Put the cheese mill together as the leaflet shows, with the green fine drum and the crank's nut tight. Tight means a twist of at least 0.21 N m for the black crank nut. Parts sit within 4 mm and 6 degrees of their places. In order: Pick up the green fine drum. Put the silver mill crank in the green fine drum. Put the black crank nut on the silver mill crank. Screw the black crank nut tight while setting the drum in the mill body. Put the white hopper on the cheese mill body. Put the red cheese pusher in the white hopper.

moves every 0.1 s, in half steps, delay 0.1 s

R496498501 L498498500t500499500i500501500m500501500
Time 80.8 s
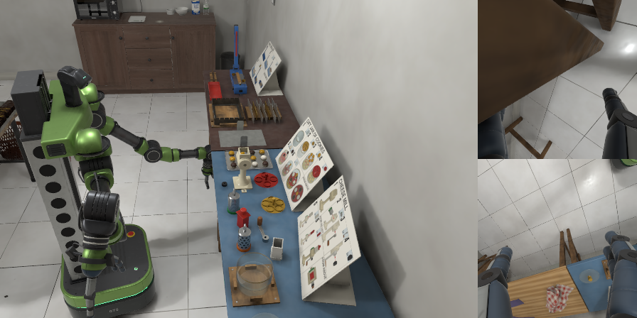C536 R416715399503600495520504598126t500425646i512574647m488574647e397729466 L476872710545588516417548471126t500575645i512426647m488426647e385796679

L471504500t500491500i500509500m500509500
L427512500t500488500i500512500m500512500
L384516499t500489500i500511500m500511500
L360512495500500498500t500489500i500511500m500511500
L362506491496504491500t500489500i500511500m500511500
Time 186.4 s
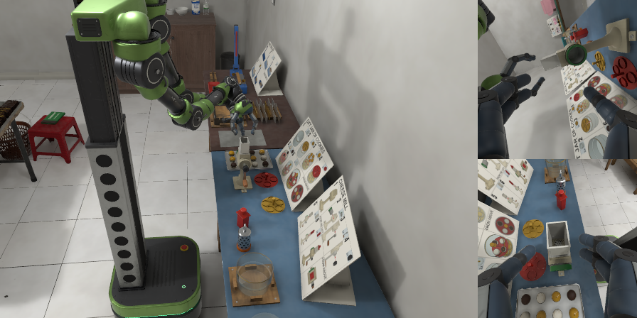C536 R511722622505569428400498491061t500460645i512538646m488538646e451683584 L506743663513500401543590505074t500546645i512455647m488455646e432702659

hold
hold
hold
R503500494511510495500t500502500i500498500m500498500
R509504491523520489500t500505500i500495500m500495500
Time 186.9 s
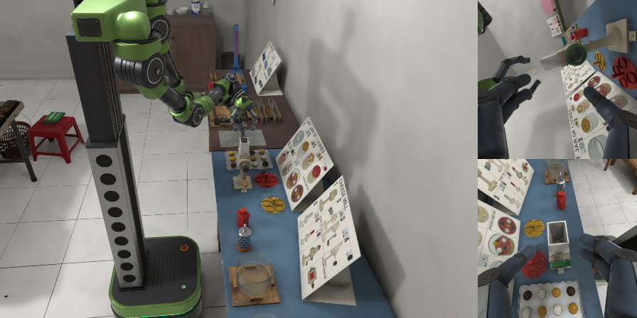C536 R511720623505570428400498492061t500460645i512538646m488538646e451683584 L506743663513500401543590505074t500546645i512455647m488455646e432702659

R516504488532528486500
R517504488534532484500t500505500i500495500m500495500
R519502488536534484500t500505500i500495500m500496500
R519500490536534482500t500501500i500499500m500500501
R521498490534534482500t500510498i500493499m500493499
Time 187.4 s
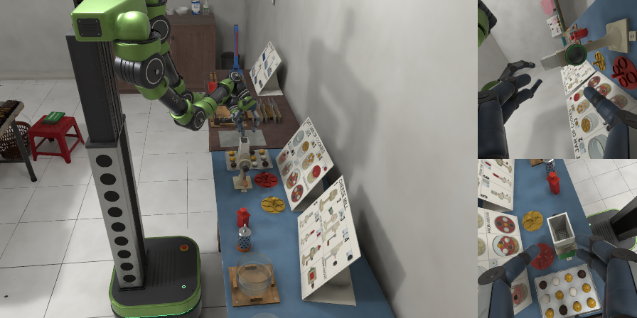C536 R515722622500584446401509514048t500467645i512531646m488532646e453685580 L506743663513500401543590505074t500546645i512455647m488455646e432702659

R521496490534534482500t500502500i500499500m500497500
R523494489534534482500t500510498i500493499m500493499
R523494489534534482500t500497501i500501501m500501501
R525494489534534482500
R526492487534534484500
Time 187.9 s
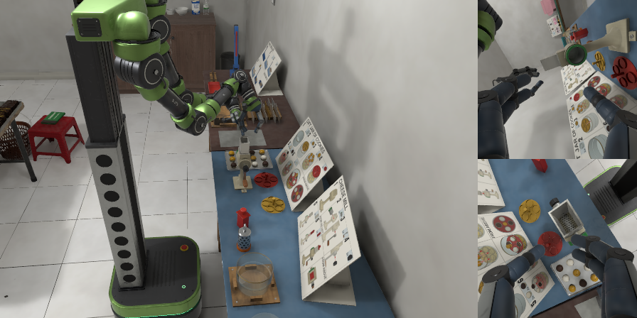C536 R519721621500594466408514537038t500473645i512528646m488528646e455687576 L506743663513500401543590505074t500546645i512455647m488455646e432702659

R526490487532534484500m500501500
R526490485532534484500
R526490485532536482500
R526490483532536482500
R526490481532536482500
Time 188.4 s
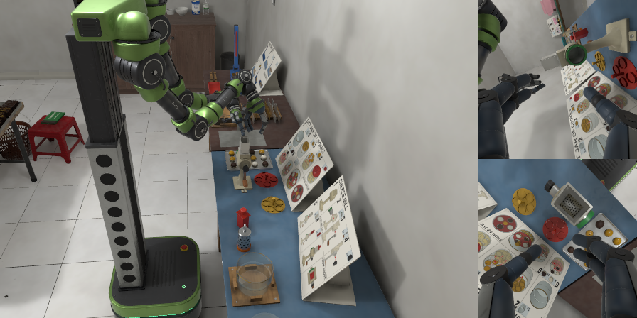C536 R526720619508599490424513564044t500469646i512529647m488530647e456690570 L506743663513500401543590505074t500546645i512455647m488455646e432702659

R527492479532536484500
R527494477532538484500
R527494477532538486500
R525498473530538485500
R524498470530538485500
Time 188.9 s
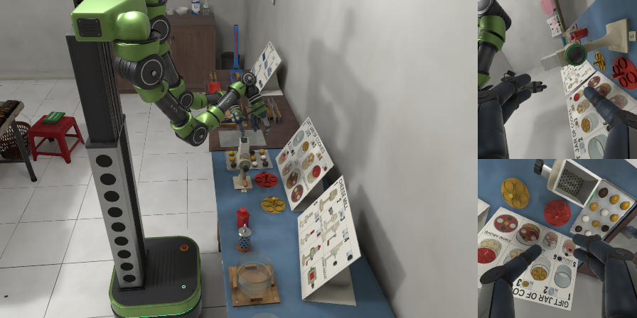C536 R532719615519598508444503583044t500469646i512529647m488530647e456693564 L506743663513500401543590505074t500546645i512455647m488455646e432702659

R522504468530538485500
R520508466530540487500
R518514464530540487500
R516518462529542489500
R515522459529542489500
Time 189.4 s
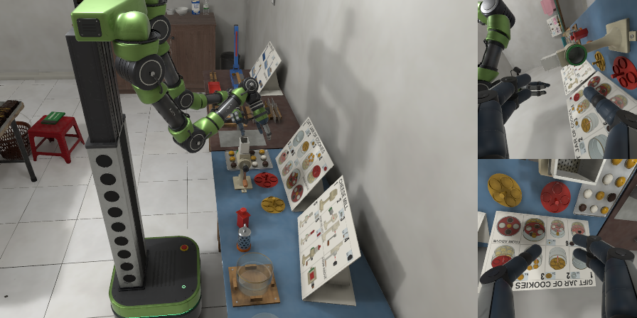C536 R536721609532592521469489594044t500469646i512529647m488530647e454696557 L506743663513500401543590505074t500546645i512455647m488455646e432702659

R511526457527542491500
R509528453527542491500
R505534452525542493500
R502540448525544495500
R498546447525546497500
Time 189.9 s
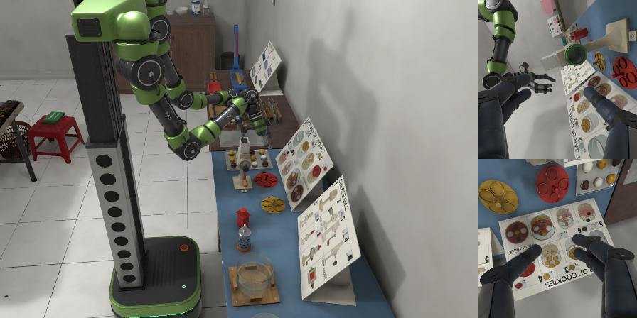C536 R539726601543586527494473596044t500469646i512529647m488530647e451699551 L506743663513500401543590505074t500546645i512455647m488455646e432702659

R492552443524546499500
R489554442522546499500
R485556442522546499500
R483556440520546500500
R481554439520548500500
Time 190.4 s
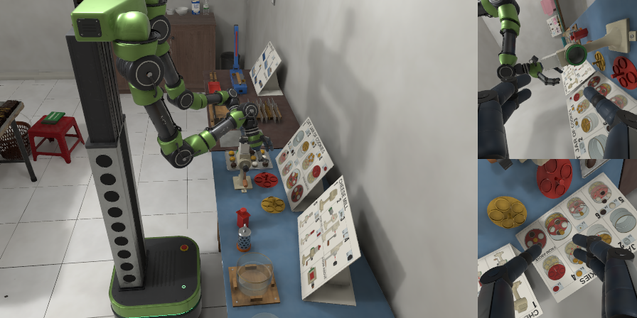C536 R537737590553581525524458588044t500469646i512529647m488530647e444703543 L506743663513500401543590505074t500546645i512455647m488455646e432702659

R481552439520548502500
R481548441520548502500
R481542441518548502500
R480538443518548502500
R480536443518548502500
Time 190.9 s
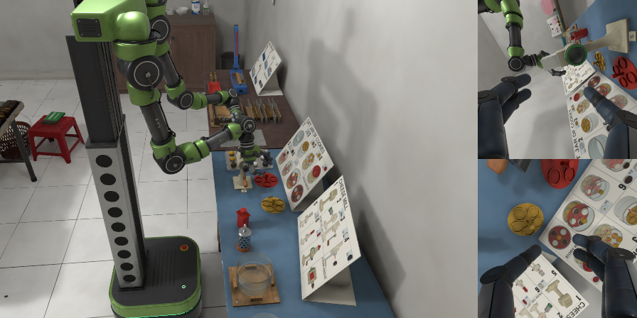C536 R534748577559579515553447566044t500469646i512529647m488530647e436705536 L506743663513500401543590505074t500546645i512455647m488455646e432702659

R480532445518548504500
R480530445518548504500
R480526447518548504500
R480526447516548504500
R482522450516548504500
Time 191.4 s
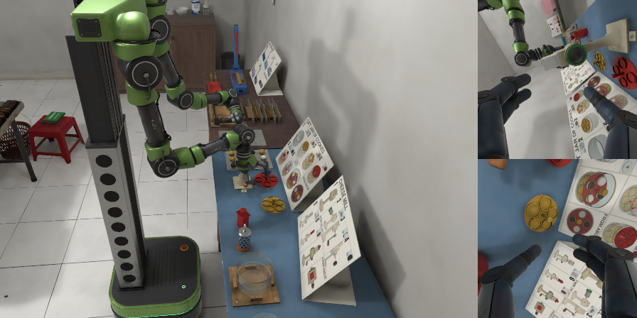C536 R530754566561579505572442538044t500469646i512529647m488530647e431706532 L506743663513500401543590505074t500546645i512455647m488455646e432702659

R481520452515548506500
R481516454517548506500
R483514456517548506500
R483512456517548506500
R483510458515548506500
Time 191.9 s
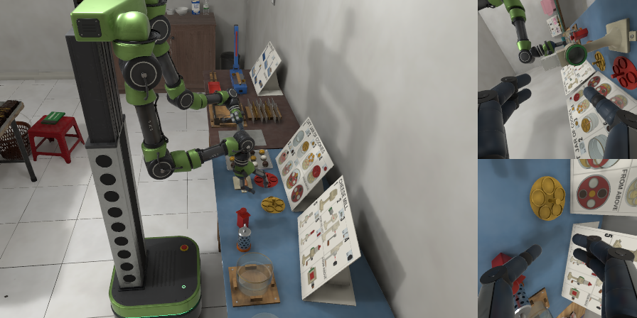C536 R527758557558582494582443504044t500469646i512529647m488530647e428706530 L506743663513500401543590505074t500546645i512455647m488455646e433702659

R484508460515548508500
R484508462517548508500
R484506464517548508500
R484504464517548508500
R484502466517548510500
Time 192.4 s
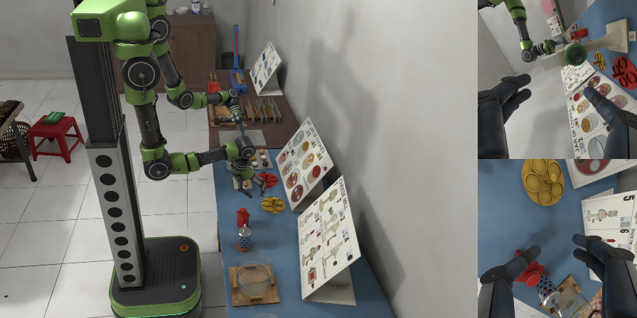C536 R524759549549586485580449470044t500469646i512529647m488530647e427707529 L506743663513500401543590505074t500546645i512455647m488455646e433702659

R484500468517548510500
R483498470517546510500
R483496472517546510500
R483496472517546512500
R483496474519546512500
